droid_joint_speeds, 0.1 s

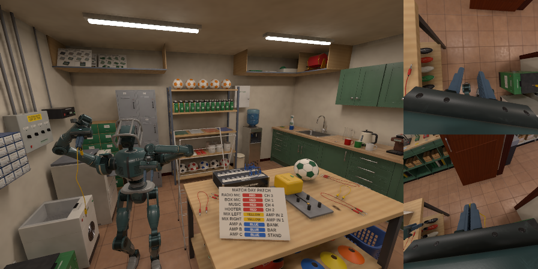R joints 144 42 -74 95 -81 104 -129, 391 -189 567, 75 9 -66, 11 -99 -1, 3. L joints 132 56 -96 121 -77 90 -120, 406 202 318, 43 -4 -90, -9 -100 0, 32. Torso joints 389. Base. Camera 1447 434 862, -96 12 -23, 12 99 -1

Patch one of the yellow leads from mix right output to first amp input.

[0.03, 0.01, 0.02, 0.02, 0.02, 0.02, 0.02, 1.00, 0.03, 0.02, 0.02, 0.04, 0.02, 0.01, 0.02, 0.71, 0.000, 0.243, -0.029, 0.56]
